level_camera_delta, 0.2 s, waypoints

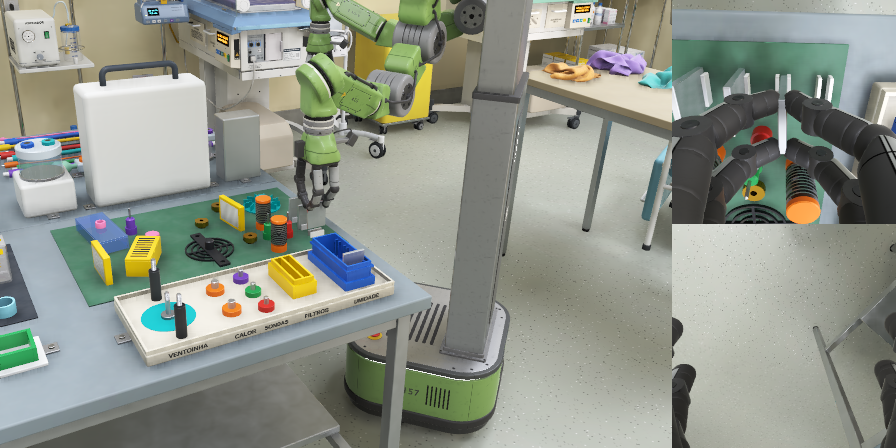R -35 533 2137, 0 100 0, -32 0 -95, 126, tips 18 -74 147, 18 74 147, -18 74 147, -18 -74 147. L -23 574 1315, -1 100 0, 51 0 -86, 0, tips 19 6 146, 18 -9 146, -18 -8 146, -18 7 146. Base. Camera 650, 1 43 90, 100 -3 0

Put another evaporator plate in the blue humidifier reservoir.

R500500500500500500500 L510462469500500500500t500476485i500537475m500535476r500465476 B500500500
